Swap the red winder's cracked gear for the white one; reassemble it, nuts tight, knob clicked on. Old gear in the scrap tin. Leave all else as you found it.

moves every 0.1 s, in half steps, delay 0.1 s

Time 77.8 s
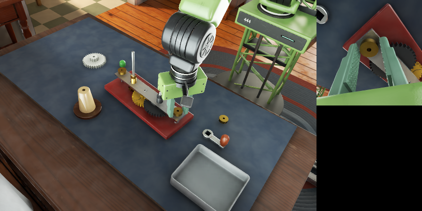C547 R520638370501600500402501478034e570496439

R500500500500444502500
R500500500500420502500
R500498500500418500500
R500498500500418500494
R500498500500418500500
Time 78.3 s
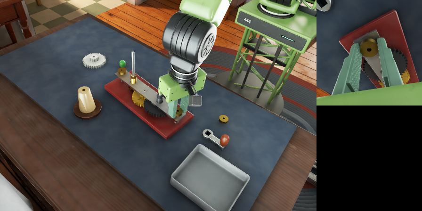C547 R520638370500600500419500441027e570496439

R500498500500418500500
R500498500500418500500
R500498500500418500500
R500498500500418500500
R500498500500418500500
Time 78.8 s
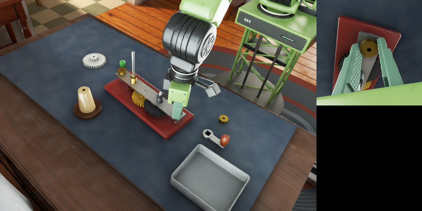C547 R520638370500600500483500401027e570496439

R500498500500418500500
R500498500500418500500
R500498500500418500500
R500498500500418500500
R500498500500420500500
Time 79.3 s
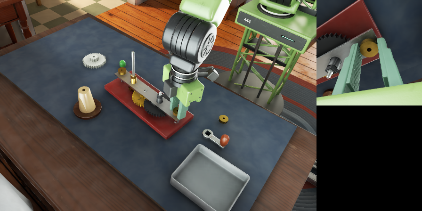C547 R520638370500600500557500418027e570496439

R500498500500420500500
R500498500500418500500
R500498500500418500500
R500498500500418500500
R500498500500418500500
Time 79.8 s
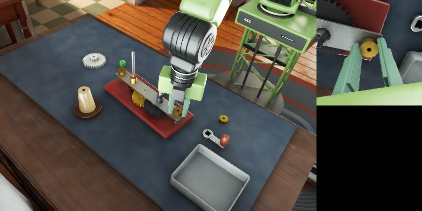C547 R520638370500600500598500480027e570496439

R500498500500418500500
R500498500500418500500
R500498500500418500500
R500498500500418500500
R500498500500418500500
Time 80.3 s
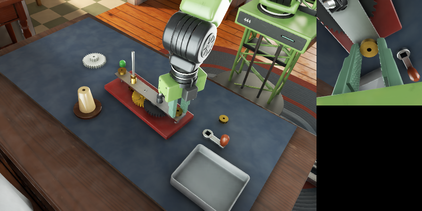C547 R520637370500600500588500548027e570496439

R500498500500418500500
R500498500500420500500
R500498500500420500500
R500498500500418500500
R500498500500418500500
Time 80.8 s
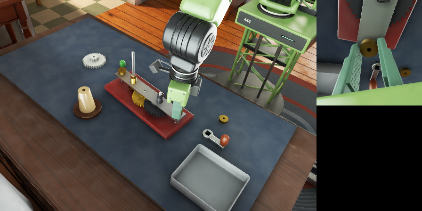C547 R520637370500600500523500597027e570496439

R500498500500418500500
R500498500500418500500
R500498500500418500500
R500500500500450500510
R500500500500514500506
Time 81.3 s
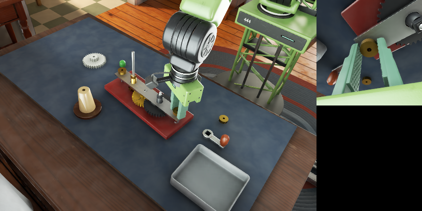C547 R520637370500600500448500586027e570496439

R500500500500562500500
R500500500500580500500
R500500500500582500500
R500500500500582500500
R500500500500582500500
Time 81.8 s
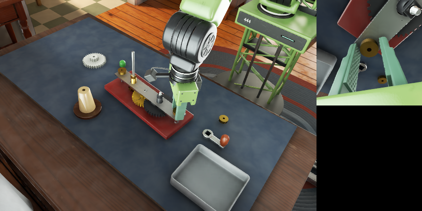C547 R520637370500600500492500600033e570496439

R500500500500582500500
R500500500500582500500
R500500500500582500500
R500500500500582500500
R500500500500580500500
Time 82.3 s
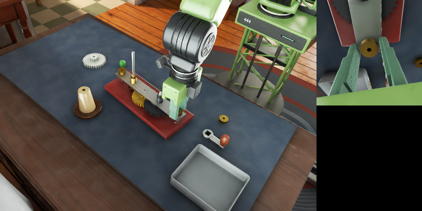C547 R520637370500600500564500577033e570496439

R500500500500580500500
R500500500500582498500
R500500500500582498500
R500500500500582500500
R500500500500582500500
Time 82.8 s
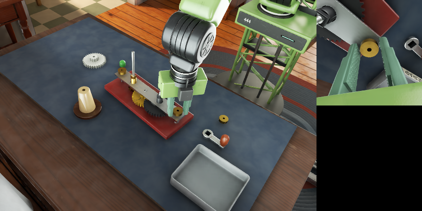C547 R520637370501600500599499510033e570496439

R500500500500582500500
R500500500500582500500
R500500500500580500500
R500500500500580500500
R500500500500582500500
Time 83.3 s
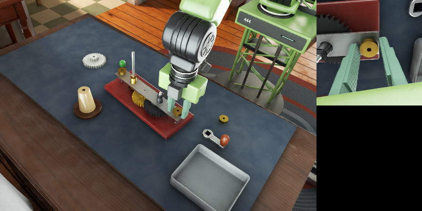C547 R520637370500600500579500438033e570496439

R500498500500582500500
R500500500500582500500
R500502500500582500500
R500500500500582500500
R500500500500582500500
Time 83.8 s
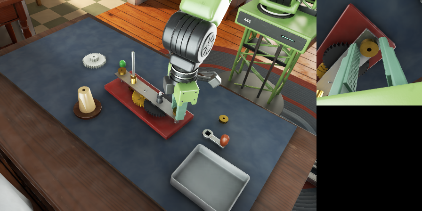C547 R520637370500600500513500401033e570496439

R500500500500580500500
R500500500500580500500
R500500500500582500500
R500500500500582500500
R500500500500582500500
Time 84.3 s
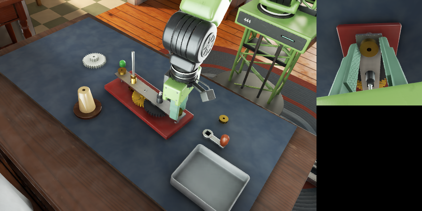C547 R520637370500600500440500420033e570496439

R500500500500582500500
R500500500500582500500
R500500500500580500500
R500500500500560500500
R500500500500528500500
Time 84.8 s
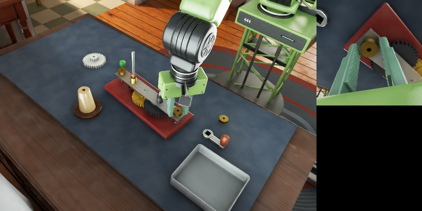C547 R520637370500600500401500484033e570496439

hold
hold
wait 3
R500502500
hold
hold
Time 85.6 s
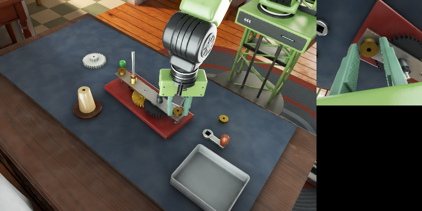C547 R520637370500600500400500496033e570496439

hold
R500500500500466500491
R500500500500432500500
R500500500500418500500
R500498500500418500494
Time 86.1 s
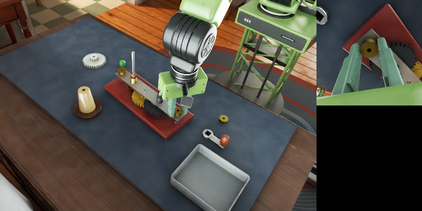C547 R520638370500600500407500464028e570496438

R500498500500418500500
R500498500500418500500
R500498500500418500500
R500498500500418500500
R500498500500418500500
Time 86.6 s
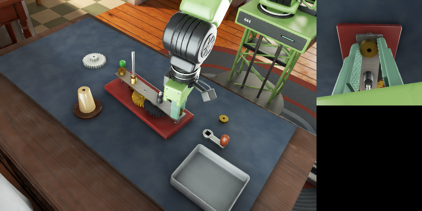C547 R520638370500600500458500409027e570496439

R500498500500418500500
R500498500500420500500
R500498500500420500500
R500498500500418500500
R500498500500418500500
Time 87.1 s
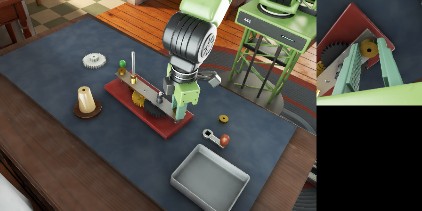C547 R520638370500600500533500406027e570496439

R500498500500418500500
R500498500500418500500
R500498500500418500500
R500498500500418500500
R500498500500418500500
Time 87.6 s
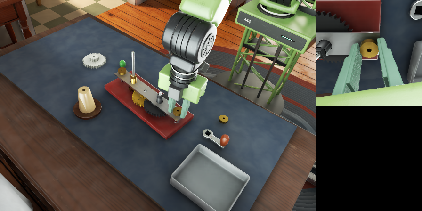C547 R520638370500600500590500456027e570496439

R500498500500418500500
R500498500500418500500
R500498500500418500500
R500498500500418500500
R500498500500418500500
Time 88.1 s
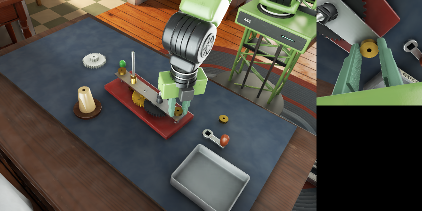C547 R520638370500600500595500531027e570496439

R500498500500418500500
R500498500500420500500
R500498500500420500500
R500498500500418500500
R500498500500418500500
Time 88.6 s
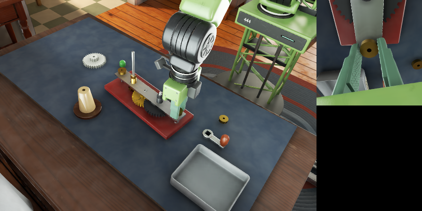C547 R520638370500600500547500588027e570496439

R500498500500418500500
R500498500500418500500
R500498500500418500500
R500498500500418500500
R500498500500418500500
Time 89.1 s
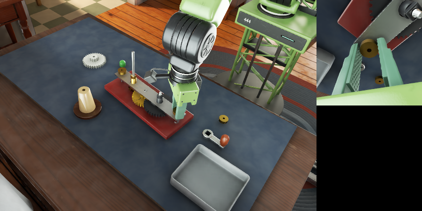C547 R520638370500600500472500596027e570496438

R500498500500438500510
R500498500500500500506
R500498500500556500500
R500502500500580500500
R500502500500584500500
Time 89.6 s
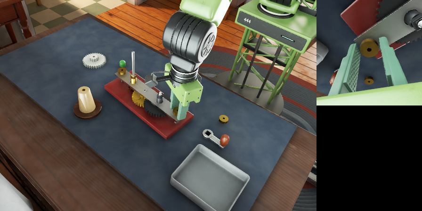C547 R520637370500600500466500594033e570496439

R500500500500582500500
R500500500500580500500
R500500500500582500500
R500500500500582500500
R500500500500582500500
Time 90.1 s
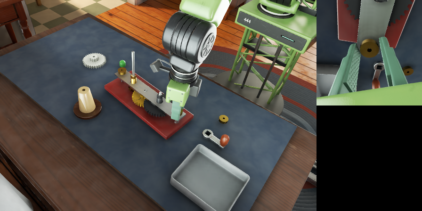C547 R520637370500600500542500591033e570496439

R500500500500582500500
R500500500500582500500
R500500500500580500500
R500500500500580500500
R500500500500582500500
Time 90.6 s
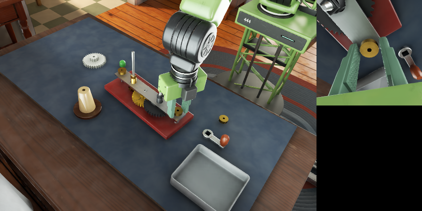C547 R520637370500600500593500536033e570496439

R500500500500582500500
R500500500500582500500
R500500500500582500500
R500500500500582500500
R500500500500580500500
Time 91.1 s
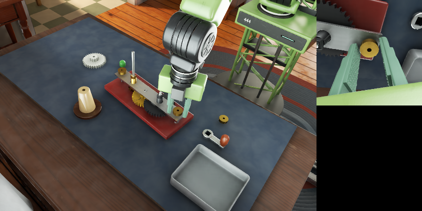C547 R520637370500600500595500468033e570496439

R500500500500580500500
R500500500500582500500
R500500500500582500500
R500500500500582500500
R500500500500582500500
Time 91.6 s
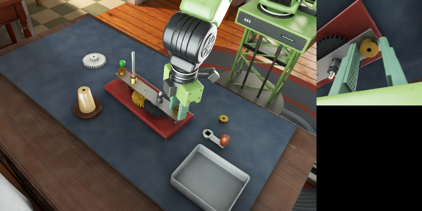C547 R520637370500600500539500408033e570496439

R500500500500582500500
R500500500500582500500
R500500500500582500500
R500500500500580500500
R500500500500580500500
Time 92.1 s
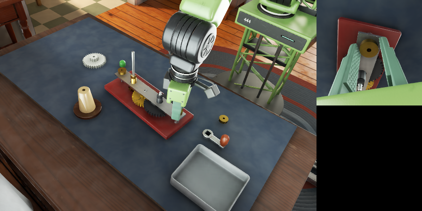C547 R520637370500600500463500407033e570496438

R500500500500582500500
R500500500500582500500
R500500500500582500500
R500500500500582500500
R500500500500582500500
